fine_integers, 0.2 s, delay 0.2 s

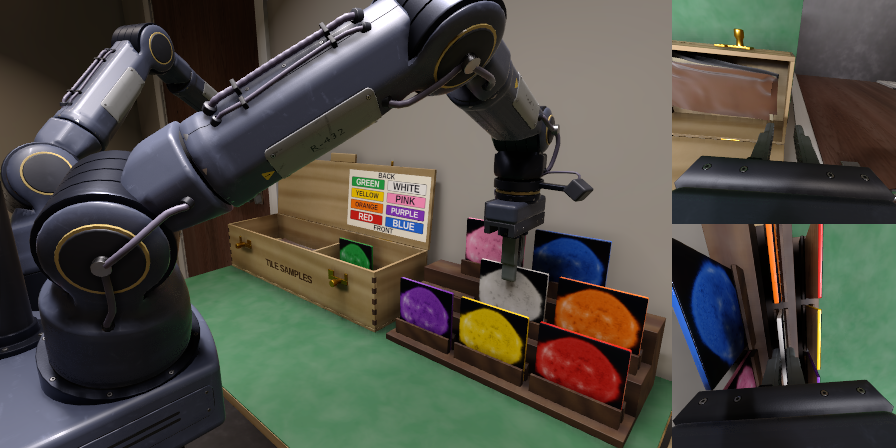R 586 -348 160, 0 0 -100, -100 0 0, 7. L 585 413 188, 21 0 -98, 0 100 0, 28. Base. Camera -38 -610 412, 66 71 -25, 73 -68 -3
58629,-34776,15969,22190,-22184,31,679,58490,41277,18762,-36,29335,-22,2795,0,0,0

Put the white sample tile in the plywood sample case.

58625,-34792,16681,22197,-22182,41,373,58486,41297,18761,-37,29335,-40,2795,15,3,2
